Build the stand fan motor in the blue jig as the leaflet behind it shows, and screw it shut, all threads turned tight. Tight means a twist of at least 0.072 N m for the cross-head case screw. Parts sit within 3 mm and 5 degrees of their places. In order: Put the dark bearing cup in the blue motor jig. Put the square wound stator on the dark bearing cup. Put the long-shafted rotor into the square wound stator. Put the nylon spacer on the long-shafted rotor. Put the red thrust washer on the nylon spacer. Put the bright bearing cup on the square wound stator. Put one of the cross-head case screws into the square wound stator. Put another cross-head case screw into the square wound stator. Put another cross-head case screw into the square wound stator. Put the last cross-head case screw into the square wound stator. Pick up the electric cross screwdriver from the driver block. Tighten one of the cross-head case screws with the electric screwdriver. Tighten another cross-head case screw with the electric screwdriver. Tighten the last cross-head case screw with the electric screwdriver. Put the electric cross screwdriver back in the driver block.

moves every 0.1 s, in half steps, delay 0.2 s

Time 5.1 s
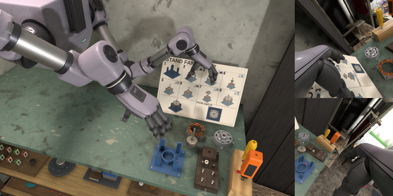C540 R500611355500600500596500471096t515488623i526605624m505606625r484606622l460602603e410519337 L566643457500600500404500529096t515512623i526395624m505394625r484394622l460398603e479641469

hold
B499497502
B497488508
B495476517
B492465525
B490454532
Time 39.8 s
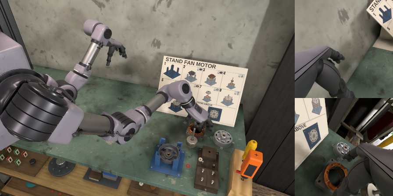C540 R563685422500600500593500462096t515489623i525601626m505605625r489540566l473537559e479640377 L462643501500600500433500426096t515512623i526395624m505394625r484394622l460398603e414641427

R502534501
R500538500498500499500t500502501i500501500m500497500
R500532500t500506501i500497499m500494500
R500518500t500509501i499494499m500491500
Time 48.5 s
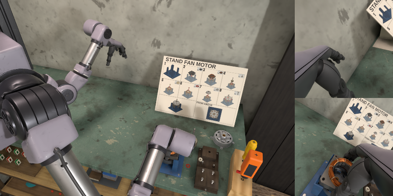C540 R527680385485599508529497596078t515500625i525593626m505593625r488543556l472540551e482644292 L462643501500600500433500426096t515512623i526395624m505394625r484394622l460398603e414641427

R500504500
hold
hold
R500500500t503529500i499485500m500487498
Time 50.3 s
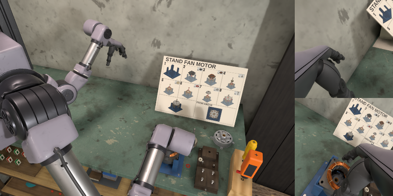C540 R527676385485599508529496596090t515493624i525597627m505598625r489540565l473538559e484642290 L462643501500600500433500426096t515512623i526395624m505394625r484394622l460398603e414641427

R550426527494500491500t499505500i500498500
R574446541493500488500i500499500m500498500
R585472549493500488500t500512501i500495501m500495500r500500498l500500499
R582496546494498491500t500501500i500499500m500499500r500500501l500500501
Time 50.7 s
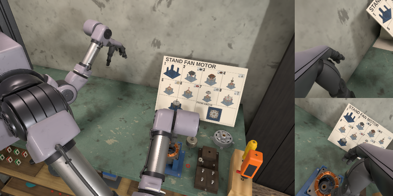C540 R535657389492600505529498596074t515502624i525592626m505590625r489540566l473538559e495639300 L462643501500600500433500426096t515512623i526395624m505394625r484394622l460398603e414641427

R568512539496498492500t500502500m500499500r500500501l500500501
R549520528496500492500t500495499i500500499m500502500r500500501l500500501
R523526513t500497500
R505524503
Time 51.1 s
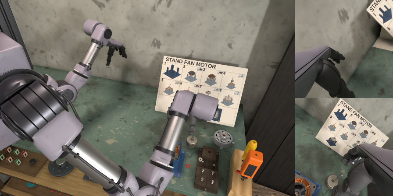C540 R550656397498600502528499596067t515507625i524590626m505588625r489540566l473537560e497643318 L462643501500600500433500426096t515512623i526395624m505394625r484394622l460398603e414641427

R500516500
hold
hold
hold
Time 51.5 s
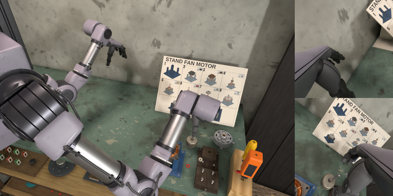C540 R553660399500600500529500596070t515504625i524589625m505589625r489540566l473537560e496645323 L462643501500600500433500426096t515512623i526395624m505394625r484394622l460398603e414641427

R498510499
R501522498
R501538498
R500550500498500499500
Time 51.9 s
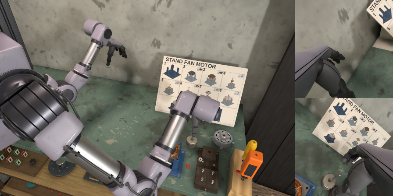C540 R553662399500600500528500596070t515504625i524589625m505589625r489540566l473537560e495646323 L462643501500600500433500426096t515512623i526395624m505394625r484394622l460398603e414641427

R497562501
R499568502
R500562500
R500548500i500498500m500498500
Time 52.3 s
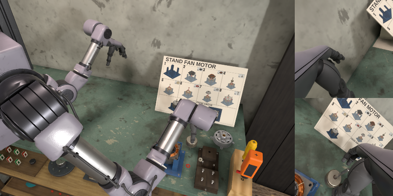C540 R553673399500600500528500596070t515504625i524589625m505589625r489540566l473537560e491648324 L462643501500600500433500426096t515512623i526395624m505394625r484394622l460398603e414641427

R500532500t500504500i499494500m500495500
R500522500t500508500i499491500m500491500
R500512500t500510500i499490500m500490500
Rt500510500i499489500m500489500
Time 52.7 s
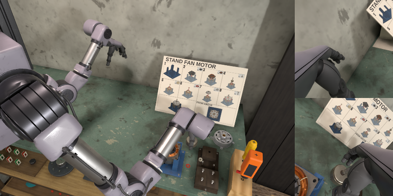C540 R553683399500600500528500596062t515507625i524584625m505585625r489540566l473537560e487651325 L462643501500600500433500426096t515512623i526395624m505394625r484394622l460398603e414641427

Rt500510500i499489500m500489500
Rt500510500i500501500m500495500
Rt501506499i500498499m500498499l500500499
Rt502521496i499490498m500492497r500500497l500500498
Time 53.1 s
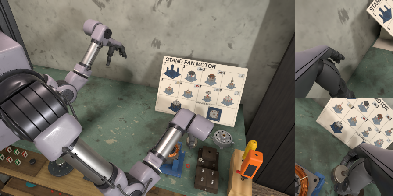C540 R553683399500600500528500596046t515514625i523575626m505575626r489540566l473537560e487651325 L462643501500600500433500426096t515512623i526395624m505394625r484394622l460398603e414641427

Rt503532491i498481496m500483494l500500497
Rt503536489i498480495m500481493r500500497
Rt503538488i498477495m500479493r500500497l500500497
Rr500500497
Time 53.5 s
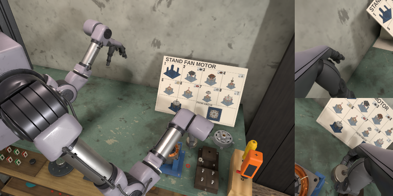C540 R553684399500600500528500596044t515517624i523576625m505575625r489540564l473538558e487651325 L462643501500600500433500426096t515512623i526395624m505394625r484394622l460398603e414641427

Rt504537488r500500497l500500498
Rr500500497l500500498
R500498500
R501488498t505538488r500501497l500501498
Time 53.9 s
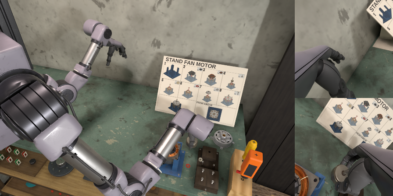C540 R553684399500600500529500596043t514517625i523575626m505575625r489540560l473538555e487651325 L462643501500600500433500426096t515512623i526395624m505394625r484394622l460398603e414641427

R501476498
R502454501500498500500
R499434502t505536489i498480495m500481494r500501499l500501498
R497416498500496500500
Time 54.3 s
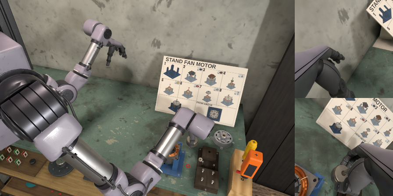C540 R553681398500600499528501596043t514516625i523575626m505574625r488541557l473538553e488651324 L462643501500600500433500426096t515512623i526395624m505394625r484394622l460398603e414641427

R488410492500494500500
R465416481500492500500t504535490i498481495m500482494r500501499l500501499
R439436468502490501500t504534490
R420460458501488503500m500483494
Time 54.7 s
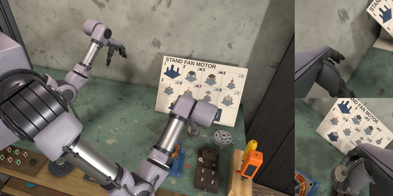C540 R551663397501600500525500597043t515516625i523575626m505574626r488542556l472539551e493647322 L462643501500600500433500426096t515512623i526395624m505394625r484394622l460398603e414641427

R419484455499490502500
R425496461499492502500
R439500468
R459502479501496503500
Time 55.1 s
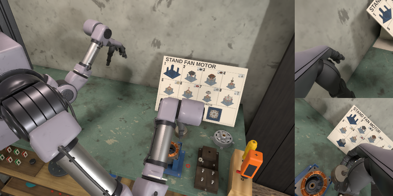C540 R532656388501600499517501598043t515516625i523574626m505574626r488543555l472540551e494639298 L462643501500600500433500426096t515512623i526395624m505394625r484394622l460398603e414641427

R476506489
R491504496
hold
hold
